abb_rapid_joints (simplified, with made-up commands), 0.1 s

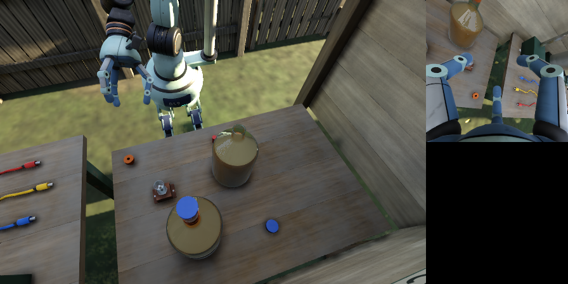R joints 28 -29 132 54 20 18, 394 -132 1112, 80 -16 -58, -5 -98 20, 83, tips 0 -55 147, 40 23 147, -40 23 147. Torso joints 148. Base. Camera 803 4 1497, -51 13 -85, 24 97 0
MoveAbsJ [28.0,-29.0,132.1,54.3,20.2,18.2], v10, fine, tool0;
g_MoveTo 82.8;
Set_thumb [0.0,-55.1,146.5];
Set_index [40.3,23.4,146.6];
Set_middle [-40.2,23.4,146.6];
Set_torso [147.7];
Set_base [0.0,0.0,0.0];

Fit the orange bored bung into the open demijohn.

MoveAbsJ [26.7,-22.4,130.8,48.6,22.1,22.1], v300, fine, tool0;
g_MoveTo 69.4;
Set_thumb [0.0,-46.1,146.5];
Set_index [36.3,20.4,146.6];
Set_middle [-36.2,20.4,146.6];
